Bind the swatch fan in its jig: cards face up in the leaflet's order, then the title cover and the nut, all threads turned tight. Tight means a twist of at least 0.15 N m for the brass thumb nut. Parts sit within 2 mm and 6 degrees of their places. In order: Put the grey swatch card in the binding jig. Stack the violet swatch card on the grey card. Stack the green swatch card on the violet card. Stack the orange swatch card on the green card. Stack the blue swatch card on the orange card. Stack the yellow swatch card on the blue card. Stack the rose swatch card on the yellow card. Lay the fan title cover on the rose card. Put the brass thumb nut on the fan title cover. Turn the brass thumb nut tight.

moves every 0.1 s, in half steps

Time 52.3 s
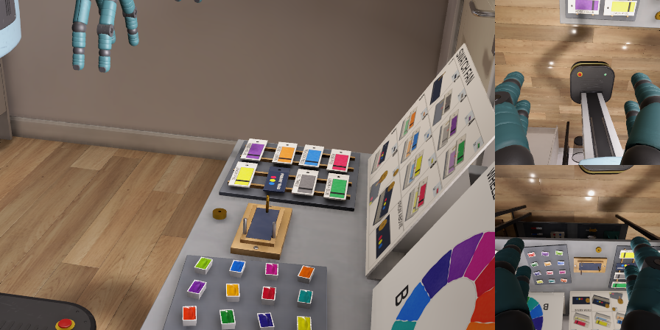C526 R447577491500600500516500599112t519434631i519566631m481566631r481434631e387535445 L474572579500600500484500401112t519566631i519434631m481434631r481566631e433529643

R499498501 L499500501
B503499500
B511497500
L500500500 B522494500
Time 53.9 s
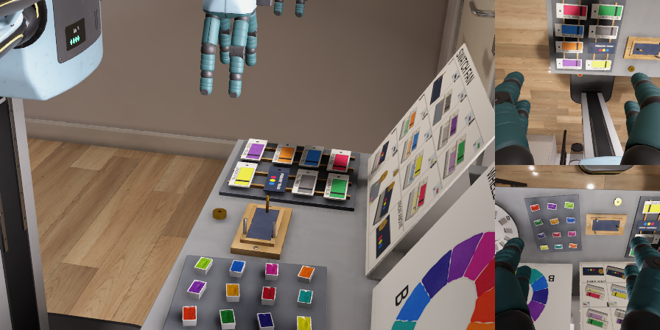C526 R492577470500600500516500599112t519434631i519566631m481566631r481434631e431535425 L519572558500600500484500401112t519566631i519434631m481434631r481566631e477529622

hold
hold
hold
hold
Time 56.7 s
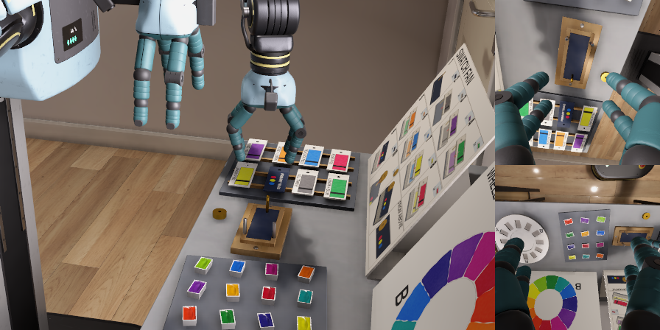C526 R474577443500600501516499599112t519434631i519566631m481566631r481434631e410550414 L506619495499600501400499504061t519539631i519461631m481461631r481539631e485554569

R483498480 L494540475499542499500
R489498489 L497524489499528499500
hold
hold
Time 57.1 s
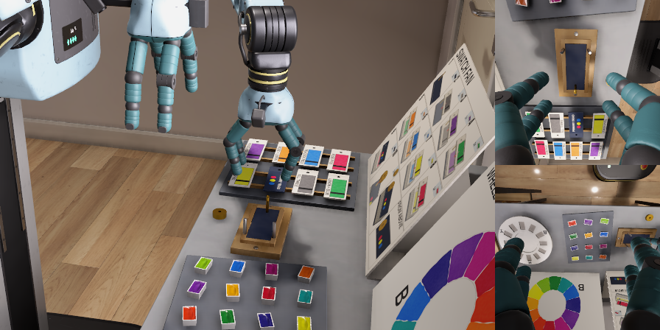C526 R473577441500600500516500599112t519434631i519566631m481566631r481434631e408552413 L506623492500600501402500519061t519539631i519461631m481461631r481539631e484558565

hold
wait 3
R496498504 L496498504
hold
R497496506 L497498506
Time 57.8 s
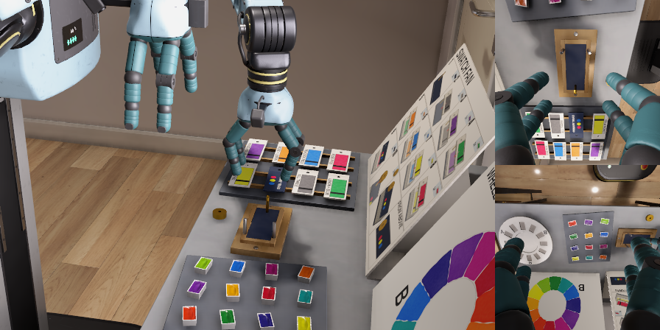C526 R472576441500600500516500599112t519434631i519566631m481566631r481434631e408552413 L506623492500600500402500519061t519539631i519461631m481461631r481539631e484558565

hold
hold
L497498503
hold
L499498504t500495500i500505500m500505500r500495500
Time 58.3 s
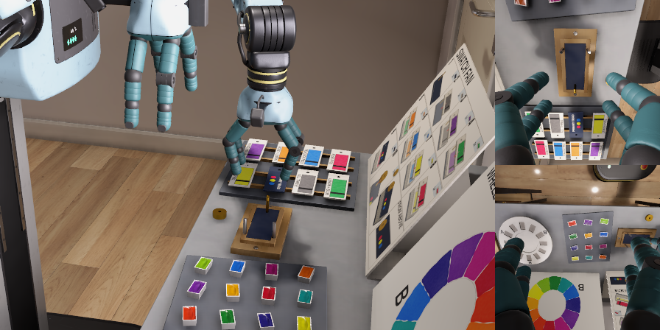C526 R472576441500600500516500599112t519434631i519566631m481566631r481434631e408552413 L506623493500600500402500519061t519539631i519461631m481461631r481539631e484558566

L506502520
L518508539t500495500
L531514566t500495500i500505500m500505500r500495500
L542520588i500505499m500505499r500495499e529498573
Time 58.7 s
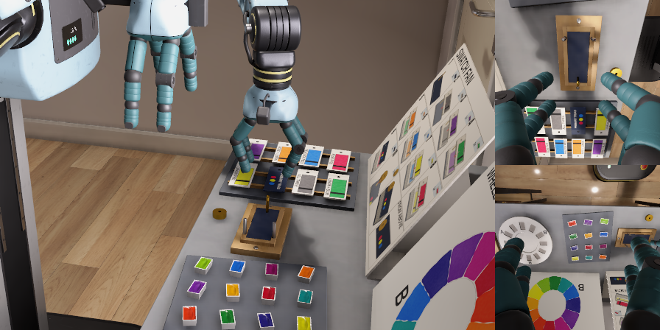C526 R472576441500600500516500599112t519434631i519566631m481566631r481434631e408552413 L509624499500600500402500519049t519532631i519467631m481467631r481533631e486557570

L551526605t500485496i500523494m500523494r500477494e528494586
L556530615t500494498i500509498m500509498r500491498
L557534617t500502501i500498501m500498501r500502501
L556536618t500507502
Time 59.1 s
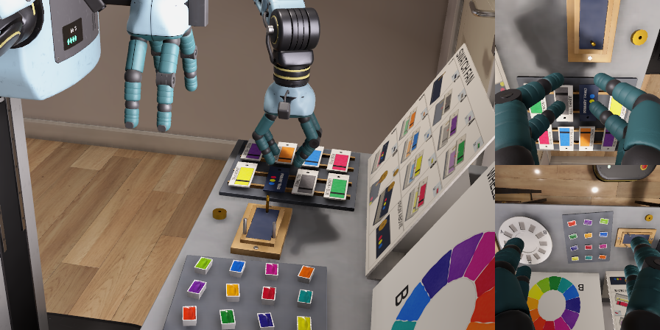C526 R472576441500600500516500599112t519434631i519566631m481566631r481434631e408552413 L518629517501600500402501519035t519527630i519476630m481476630r481525630e491557585

L556542618i500492502
L554546614
L547546595
L535542576m500499500
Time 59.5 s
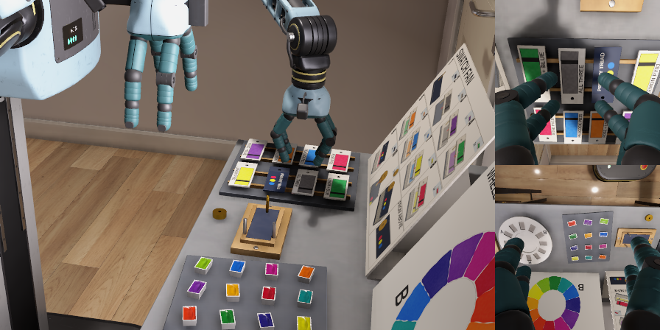C526 R472576441500600500516500599112t519434631i519566631m481566631r481434631e408552413 L527637534500600500402500519043t519530631i519470631m481471631r481529631e492560598

L522536549500500500500
L512530531
L504520515
hold
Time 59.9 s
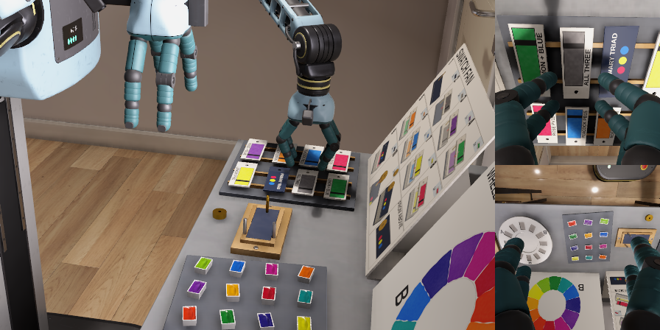C526 R472576441500600500516500599112t519434631i519566631m481566631r481434631e408552413 L529641539500600500402500519044t519530631i519470631m481470631r481529631e492562602

hold
hold
hold
L499518501
L500536503
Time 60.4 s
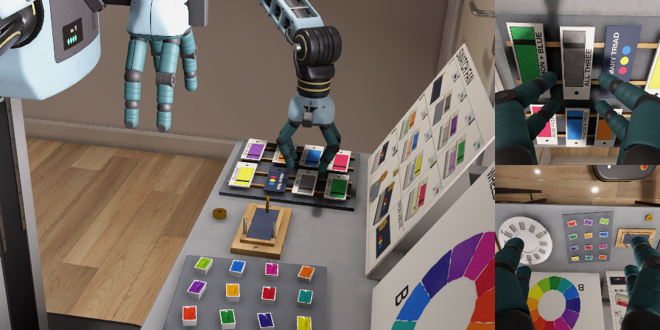C526 R472576441500600500516500599112t519434631i519566631m481566631r481434631e408552413 L529643539500600500402500519044t519530631i519470631m481470631r481529631e492563602

L500542503
L500534503
L497520503500502500500
hold
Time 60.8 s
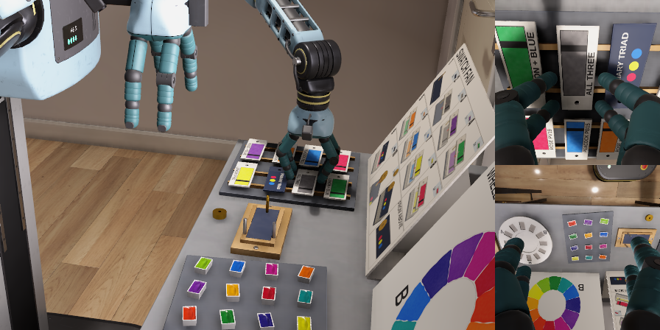C526 R472576441500600500516500599112t519434631i519566631m481566631r481434631e408552413 L529648539500600500402500520044t519530631i519470631m481470631r481529631e492566601

hold
Lt500494500i500506500m500506500r500494500
Lt500488500i500512500m500512500r500488500
Lt500488500i500512500m500512500
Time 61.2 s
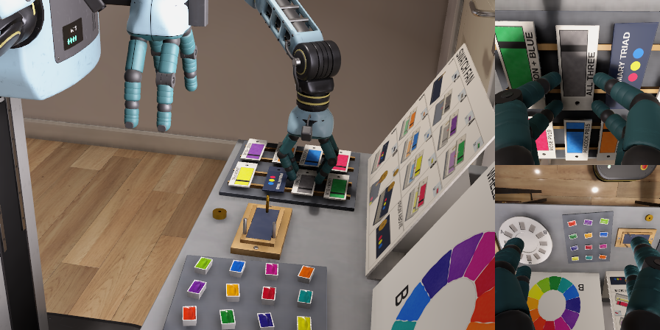C526 R472576441500600500516500599112t519434631i519566631m481566631r481434631e408552413 L529649539500600500402500520031t519523631i519476632m481476632r481524632e492566601

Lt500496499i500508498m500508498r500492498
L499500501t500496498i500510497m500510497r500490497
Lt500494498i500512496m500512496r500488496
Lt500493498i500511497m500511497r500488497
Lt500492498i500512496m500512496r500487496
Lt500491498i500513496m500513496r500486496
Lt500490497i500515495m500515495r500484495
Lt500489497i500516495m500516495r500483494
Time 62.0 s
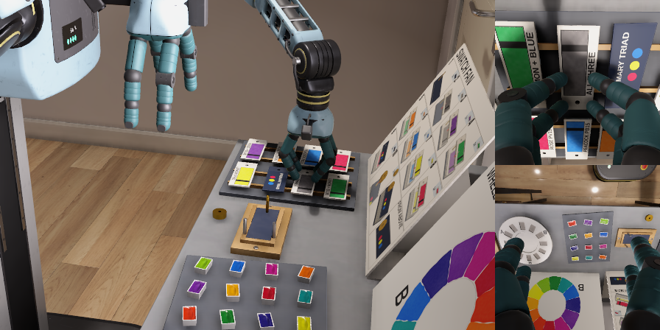C526 R472576441500600500516500599112t519434631i519566631m481566631r481434631e408552413 L529648539500600500402500520022t519519631i519481631m481481631r481519631e492566601

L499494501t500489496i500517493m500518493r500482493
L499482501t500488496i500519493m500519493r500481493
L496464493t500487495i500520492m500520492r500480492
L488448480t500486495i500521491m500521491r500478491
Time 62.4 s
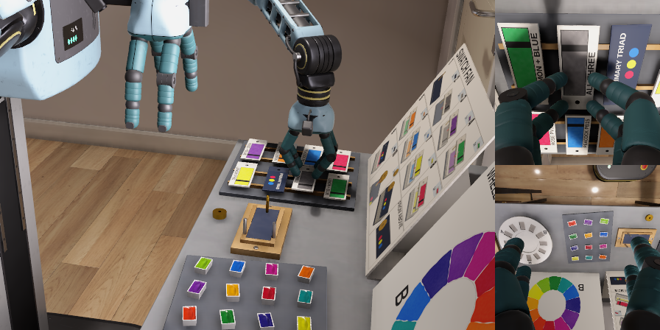C526 R473576441500600500516500599112t519434631i519566631m481566631r481434631e408552413 L529645538500600500402500520021t519518631i519482631m481481631r481519631e492565601

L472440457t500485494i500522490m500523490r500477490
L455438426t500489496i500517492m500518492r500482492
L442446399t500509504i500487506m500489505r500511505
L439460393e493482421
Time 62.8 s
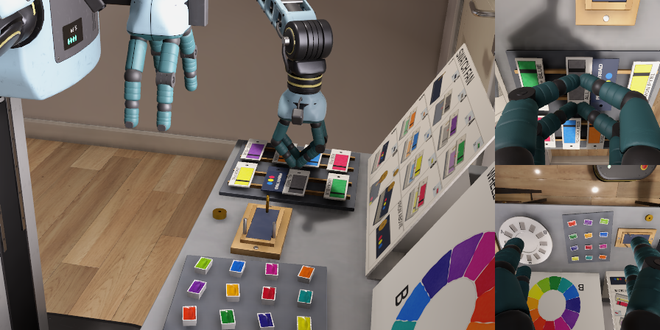C526 R472576441500600500516500599112t519434631i519566631m481566631r481434631e408552413 L522636526500600500402500520003t519511629i519493627m481491628r481508628e492561595

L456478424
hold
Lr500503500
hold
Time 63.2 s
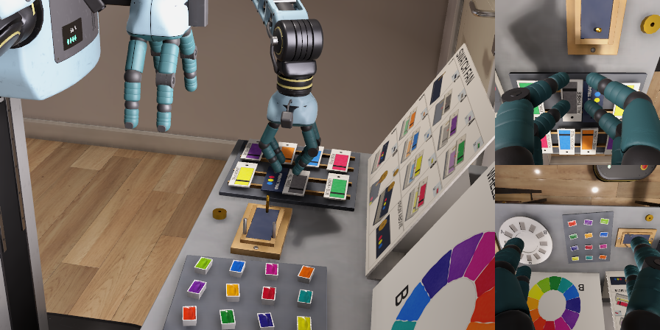C526 R472576441500600500516500599112t519434631i519566631m481566631r481434631e408552413 L518634519500600501402500520017t519517631i519483631m481484631r481516631e492560588

hold
hold
L504506515i500501500m500501500
L510516532t500495498i500509497m500509497r500492497
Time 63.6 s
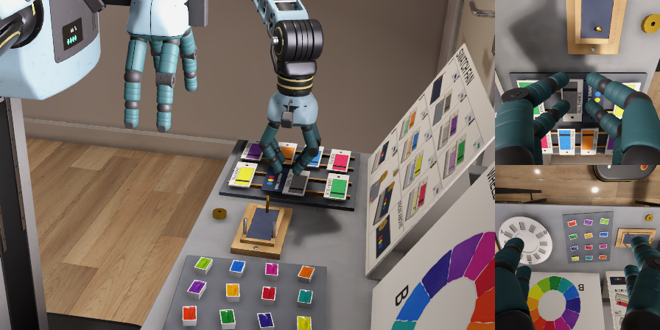C526 R472576441500600500516500599112t519434631i519566631m481566631r481434631e408552413 L519635520500600500402500520017t519517631i519484631m481484631r481517631e492560588

L518530556t500498500i500502500m500502500r500497500
L524542570t500493498i500511496m500511496r500489496
L524548570t500501501i500498501m500498501r500501501
L521550559t500496498i500508497m500508497r500493497
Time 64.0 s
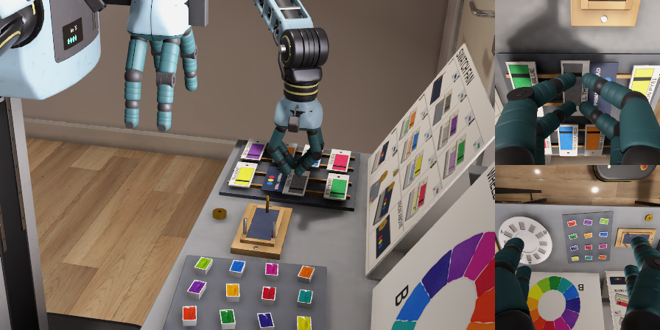C526 R472576441500600500516500599112t519434631i519566631m481566631r481434631e408552413 L523641530500600500402500520007t519513630i519490629m481490629r481510629e492562595

L513544541t500503501i500495502m500495502r500505502
L507536524t500502501r500504502
L502526513m500494502
L500518506
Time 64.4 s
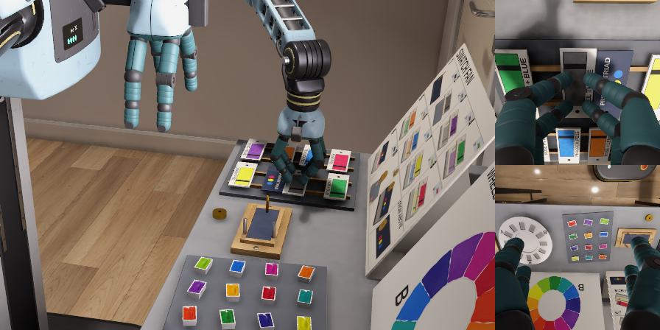C526 R472576441500600500516500599112t519434631i519566631m481566631r481434631e408552413 L524647534500600500402499520012t519514631i519487631m481487631r481514631e492565598

L503510503
L507504501
L513500498
L517500497
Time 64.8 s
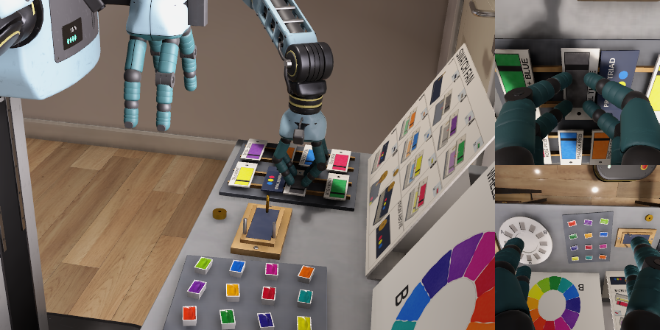C526 R472576441500600500516500599112t519434631i519566631m481566631r481434631e408552413 L525648533500600500402499520012t519514631i519487631m481486631r481514631e492566597

L520500497i500498500m500499500
L517500497
L511496500i500498501m500498501r500501500
L504490501t500507500i500493500m500492500r500508500
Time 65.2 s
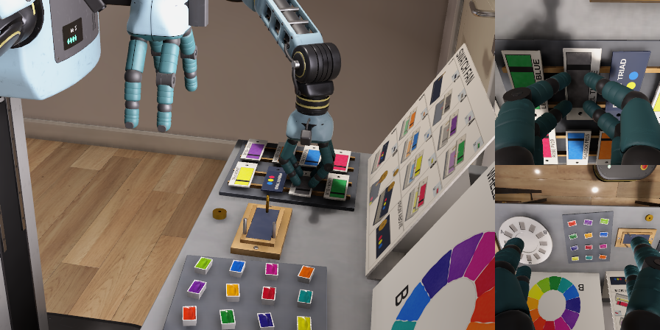C526 R472576441500600500516500599112t519434631i519566631m481566631r481434631e408552413 L528648533499600500402499520014t519515631i519485631m481485631r481515631e492567595

L503482506t500516500i500484500m500484500r500517500
L500478511i500486500r500515500
L502474521t500509500r500509500
L502474527
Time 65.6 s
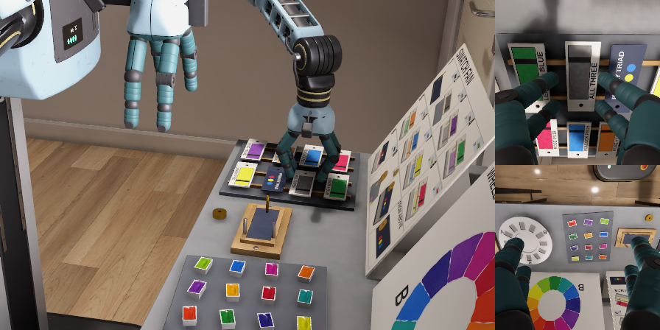C526 R472576441500600500516500599112t519434631i519566631m481566631r481434631e408552413 L529644534500600500402500520042t519530631i519471631m481471631r481529631e492565597

L502478527r500501500
L502484521
L500490514
hold
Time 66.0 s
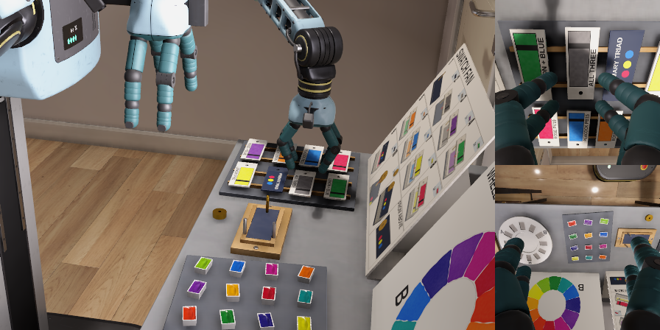C526 R472576441500600500516500599112t519434631i519566631m481566631r481434631e408552413 L529642538500600500402500520043t519530631i519470631m481470631r481530631e492563601

hold
hold
L494510503
L493520504
L493526504
